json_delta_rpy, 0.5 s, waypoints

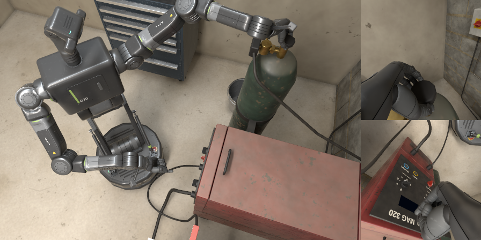R 463 181 911, 54 83 -14, -25 0 -97, 0, tips 21 44 80, 17 48 124, 6 43 74, -10 41 66, -23 39 60. L 316 810 1366, 32 41 -85, 61 -78 -15, 51, tips 19 -14 125, 20 -80 125, 3 -79 125, -13 -74 122, -28 -76 109. Camera 803 91 2205, -40 18 -90, 46 89 -2

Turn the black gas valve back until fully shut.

{"right": {"position": {"x": -0.4, "y": 0.4, "z": 0.3}, "rotation": {"roll": 0.0, "pitch": -0.1, "yaw": 0.0}, "thumb": {"thumb_x": 0.0, "thumb_y": 0.1, "thumb_z": 0.0}, "index": {"index_x": 0.0, "index_y": 0.0, "index_z": 0.3}, "middle": {"middle_x": -0.1, "middle_y": -0.2, "middle_z": 0.3}, "ring": {"ring_x": 0.0, "ring_y": 0.0, "ring_z": -0.1}, "little": {"little_x": 0.5, "little_y": -0.3, "little_z": 0.1}}, "left": {"position": {"x": -1.9, "y": 2.0, "z": -1.6}, "rotation": {"roll": 0.0, "pitch": 0.1, "yaw": -22.6}, "grip": 0.38, "thumb": {"thumb_x": -5.1, "thumb_y": -38.0, "thumb_z": -11.0}, "index": {"index_x": 1.0, "index_y": 22.0, "index_z": -4.0}, "middle": {"middle_x": 2.0, "middle_y": 10.0, "middle_z": -2.0}, "ring": {"ring_x": 0.0, "ring_y": 0.1, "ring_z": 0.0}, "little": {"little_x": 0.0, "little_y": 0.2, "little_z": 0.0}}}
